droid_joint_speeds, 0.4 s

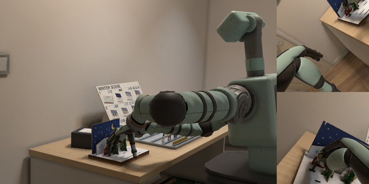R joints 60 7 -52 80 15 -87 116, 602 89 67, 42 27 -87, 90 -26 36, 8, tips 17 45 100, 17 67 107, 3 65 106. L joints 19 94 -17 140 74 -74 86, 403 311 124, 0 0 -100, -100 0 0, 81, tips 13 10 103, 18 -89 104, 3 -90 105. Torso joints 215. Base. Camera -323 1403 508, 52 -84 -13, -85 -53 4

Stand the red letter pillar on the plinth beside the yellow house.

[0.08, 0.04, 0.09, 0.14, 0.18, -0.19, -0.04, 0.89, 0.000, 0.000, 0.000, 0.000, 0.000, 0.000, 0.000, 0.000, 0.000, 0.00, 0.00, 0.00, 0.00, 0.00, 0.00, 0.00, 0.00, 0.000, 0.000, 0.000, 0.000, 0.000, 0.000, 0.000, 0.000, 0.000, -0.001, 0.000, 0.000, 0.000]
